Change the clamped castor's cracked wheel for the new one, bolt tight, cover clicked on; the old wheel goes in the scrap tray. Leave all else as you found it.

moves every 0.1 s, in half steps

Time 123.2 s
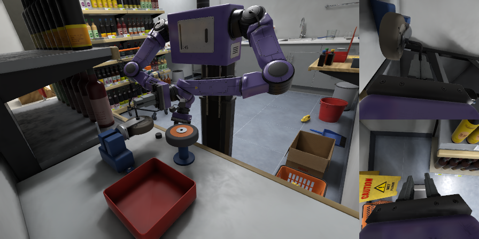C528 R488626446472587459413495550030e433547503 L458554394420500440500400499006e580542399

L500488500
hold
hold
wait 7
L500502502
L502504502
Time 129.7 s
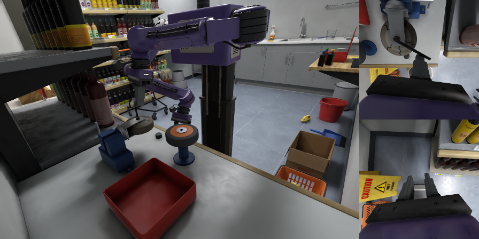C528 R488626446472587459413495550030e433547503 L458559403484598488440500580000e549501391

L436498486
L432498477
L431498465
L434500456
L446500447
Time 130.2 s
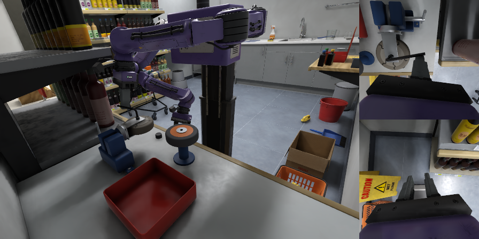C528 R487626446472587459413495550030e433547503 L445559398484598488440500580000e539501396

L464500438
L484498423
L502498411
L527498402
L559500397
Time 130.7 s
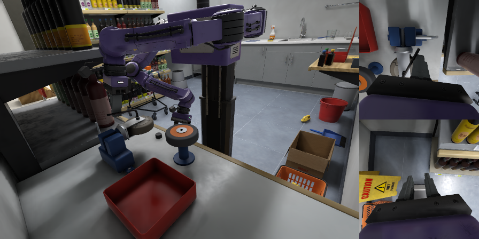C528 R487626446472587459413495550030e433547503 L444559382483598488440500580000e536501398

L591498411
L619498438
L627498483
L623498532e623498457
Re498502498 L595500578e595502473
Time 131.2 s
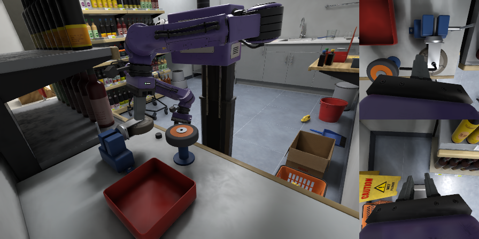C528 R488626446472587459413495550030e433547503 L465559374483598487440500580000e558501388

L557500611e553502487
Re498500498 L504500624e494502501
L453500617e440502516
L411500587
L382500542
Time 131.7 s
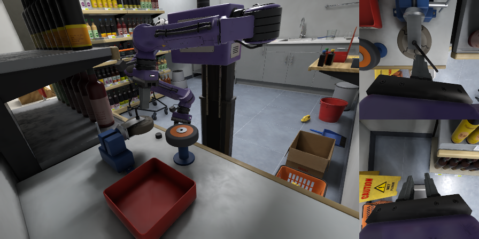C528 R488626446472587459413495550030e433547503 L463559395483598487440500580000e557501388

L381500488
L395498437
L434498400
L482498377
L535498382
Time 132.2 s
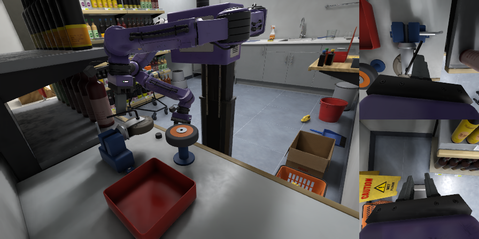C528 R487626446472587459413495550030e433547503 L448559381484598488440500580000e540501395

L582498402
L612498447
L625498498
L610500552e610502465
L579500596e576502480
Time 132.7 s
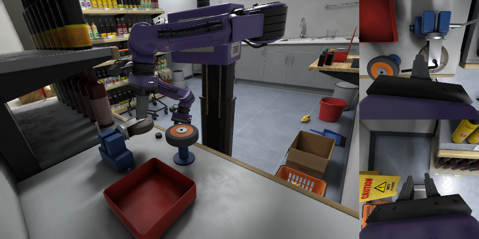C528 R488626446472587459413495550030e433547503 L469559377483598487440500580000e560501387

L532500621e524506495
L480500624
L433500604
L396500566
L384500522
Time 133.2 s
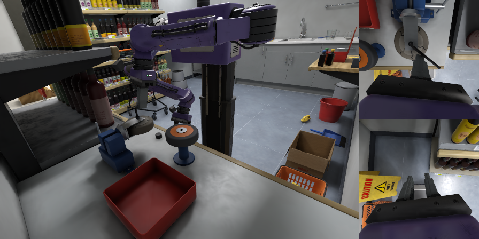C528 R488626446472587459413495550030e434546503 L460559396483598487440500580000e555501389

L391498482
L416498459
L445498453
L471498462
L487498476
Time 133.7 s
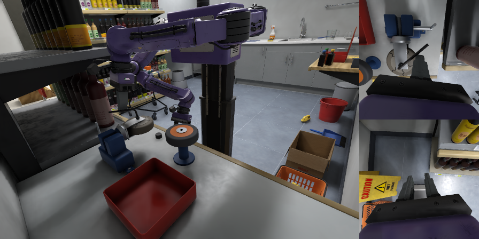C528 R488626446472587459413495550030e434546503 L447559389484598488440500580000e540501395

hold
hold
hold
hold
L497500480
L498500458
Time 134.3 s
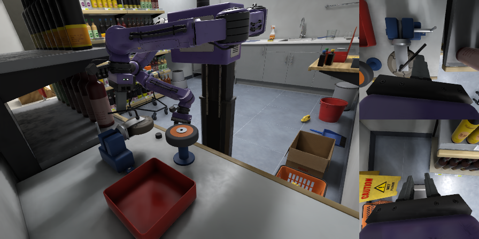C528 R488626446472587459413495550030e434546503 L446559388483598487440500580000e539501396

L511500430
L531500413
L567498414
L600498432
L620498476
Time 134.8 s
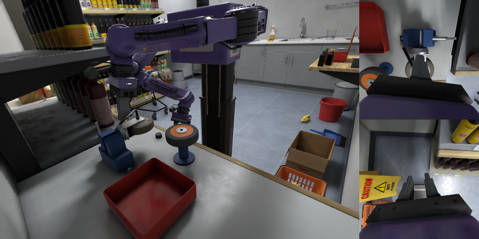C528 R487626446472587459413495550030e434546503 L454559373483598487440500580000e547501392

L622498524
L599500574
L563500609
L508502624
L462502620e447506513
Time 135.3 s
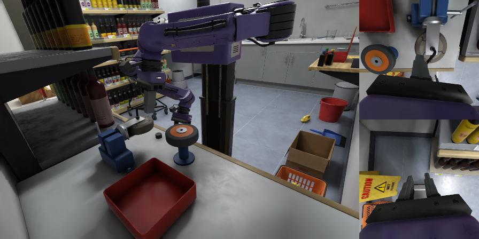C528 R488626446472587459413495550030e434546503 L471558386482598487440500580000e564500386

L415500590e407510527
L388500549e384506540
L380500494e387502547
Re500498500 L390498448e401502547
L427498407
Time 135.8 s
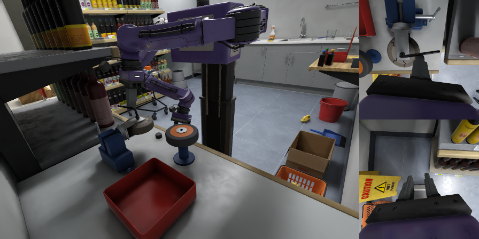C528 R487626446472587459413495550030e434546503 L451558393484598488440500580000e544501393

L472498383
L526496379
L573498395
L607498439
L623498486
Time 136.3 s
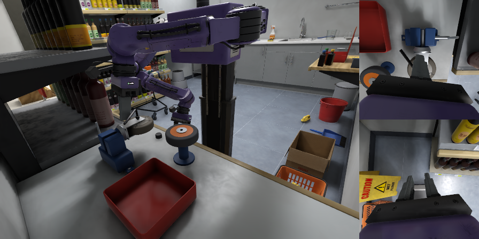C528 R488626446472587459413495550030e434546503 L456558373483598488440500580000e549501391

L612498538
L591500577
L552500600
L516502609
L481502599
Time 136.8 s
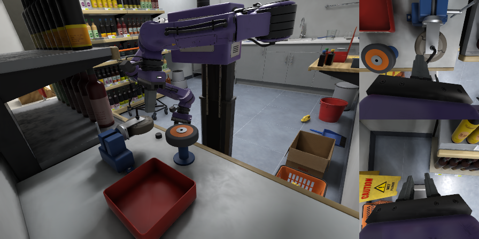C528 R488626446472587459413495550030e434546503 L472558386483598487440500580000e565500386

L455502583
L439500561e428508520
L433500541
L434500523
L439500508
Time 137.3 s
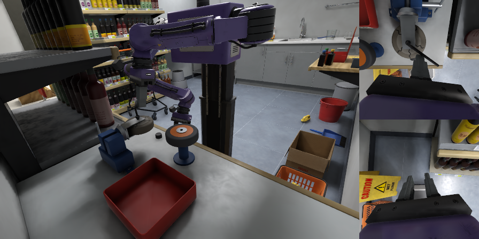C528 R488626446472587459413495550030e434546503 L461558398484598487440500580000e552501389

L447498497
L457498492
L468498488
L476498489
L485500492
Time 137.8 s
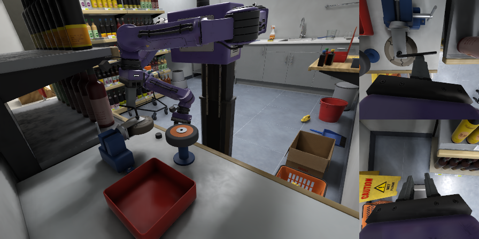C528 R488626446472587459413495550030e434546503 L453558396484598488440500580000e545501393

hold
L498500498
hold
hold
L504480503
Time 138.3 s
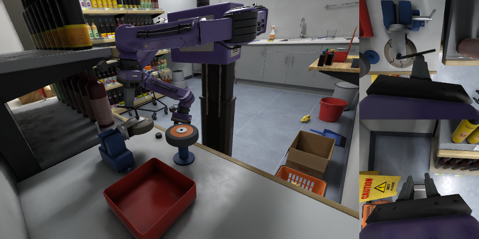C528 R488626446472587459413495550030e434546503 L451558396483598488440500580000e544501393

L511458507500498502510
L527440504497488508507
R500496498 L542438496492474519511
R497478490494498503500 L560454480488458534500
R491452481489498506500 L570476466484444547507
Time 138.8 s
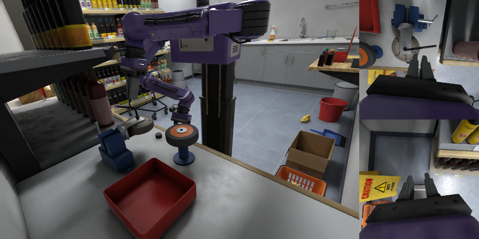C528 R487625446472586458413496550030e433546502 L457548395476595482432497573011e552498389

R483418466479496509500 L577492459483434553500
R478388455473496512500 L579500455483430557507
R470364443468494514500 L579502457484430561500e614542489
R468348438464492517500 L578506461484432563508
R464340428460492517500e465432480 L573512470487436566500
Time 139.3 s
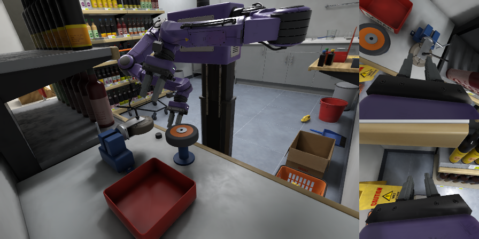C528 R483604437467575442412498547030e427536499 L473548387457578455411472537033e576505385

R461340420460492517500 L568518477491442572506
R456348409460494517500 L559526488494448577500
R452356397460494517500 L552532499495454583507
R446370384462494517500 L547538506497458585500
R443384374466494517500 L546540510497462587507
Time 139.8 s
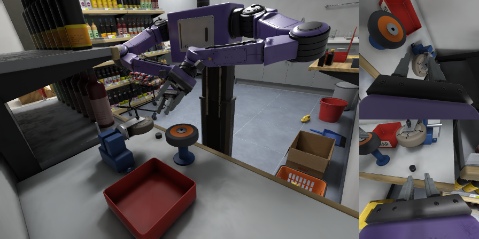C528 R475574418463553423410500543030e422523496 L485553384444548433430430509046e592516389

R443404374470494514500 L546542512497464587500
R446424380475494511500 L546542512495466587503
R455446401481496509500 L540546511497470583500
R466464424487498506500 L530546510498476575500
R480480454490498503500 L517544508498486561500
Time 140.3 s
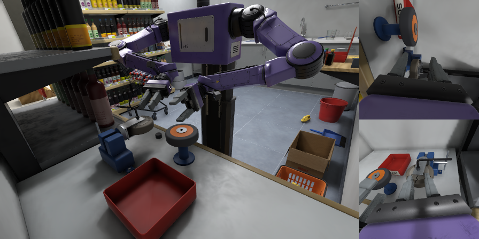C528 R465560397462537415409500540030e422518493 L493561386443516420474403499056e596530395

R489492477 L511536505496492547500
L504524503498496529500
hold
hold
hold
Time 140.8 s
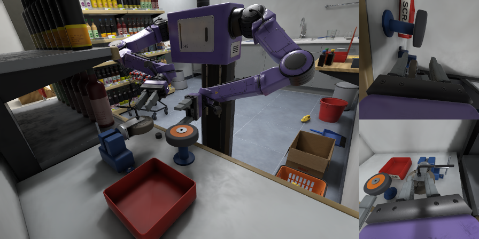C528 R463558393463534414408500540030e422518493 L494567387445500416500400500056e594535397

hold
R496504486
R490508473500500500497e507512495
R485510460
R482512456
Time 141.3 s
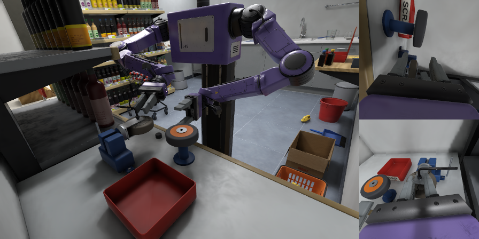C528 R462559388462534414408500540027e423519492 L494567387445500416500400500056e594535397

R483510460
R485506466
R489502477
hold
hold
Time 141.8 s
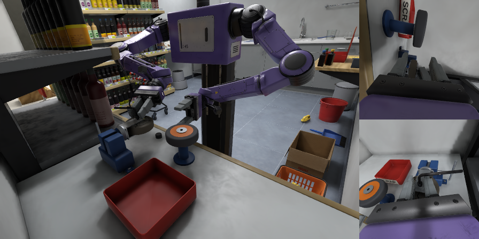C528 R459560383463534414408500540027e425520490 L494567387445500416500400500056e594535397

R500500500500500500473
hold
hold
hold
R500498500
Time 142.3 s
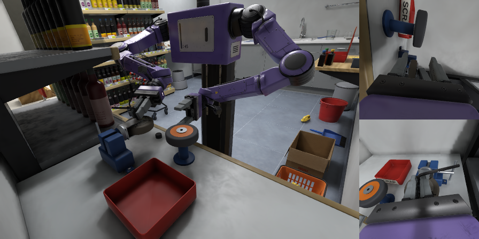C528 R459560383463534414408500540012e425520490 L494567387445500416500400500056e594535397

R500494500
R500492500
R500492500
hold
hold
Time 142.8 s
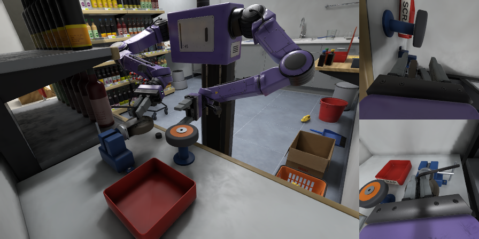C528 R459559383463534414408500540012e425520490 L494567387445500416500400500056e594535397

hold
R500478500
R500456500
R500434500
R500424502 L498500502
R499430504 L481502511e485516506
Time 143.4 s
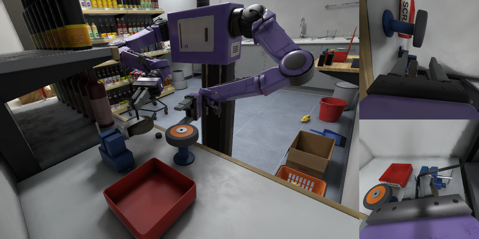C528 R459551383463534414408500540012e423515490 L494567387445500416500400500056e594535397

R495444505 L460506519500498500500
R493460505 L432508535500496500500
R493472505 L411510544
R493480507 L402510553500496500500
R493484507 L406510555500496500500e402548539
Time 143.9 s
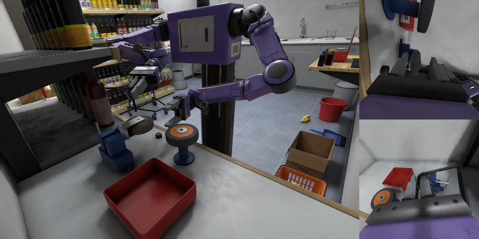C528 R458542384463534414408500540012e421511491 L481569393447500415500400500056e580543400

R493484509 L424506550
R493484509 L443504544
R493484509 L465500529
R493486507
R493486507
